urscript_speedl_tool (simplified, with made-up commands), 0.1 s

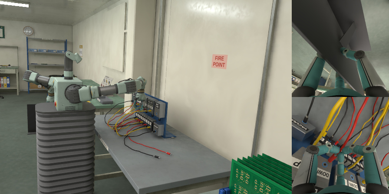R -18 469 1948, 3 100 2, -57 0 82, 6, tips 0 -11 132, 10 8 131, -7 6 132. L -913 599 2350, -12 97 22, 43 25 -87, 0, tips 0 7 147, 5 -6 146, -4 -6 145. Base. Camera 650, 1 18 98, 100 -6 0

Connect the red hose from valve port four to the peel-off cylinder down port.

right: speedl(in_tool([-0.022, -0.005, 0.001, 0.04, 0.01, 0.04]), a=5)
right: rq_move(255)
right: set_thumb([0.000, 0.000, 0.000])
right: set_index([0.000, 0.000, 0.000])
right: set_middle([0.000, 0.000, 0.000])
left: speedl(in_tool([0.000, 0.000, 0.000, 0.00, 0.00, 0.00]), a=5)
left: rq_move(152)
left: set_thumb([0.000, 0.000, 0.000])
left: set_index([0.000, 0.000, 0.000])
left: set_middle([0.000, 0.000, 0.000])
set_base([0.000, 0.000, 0.00])
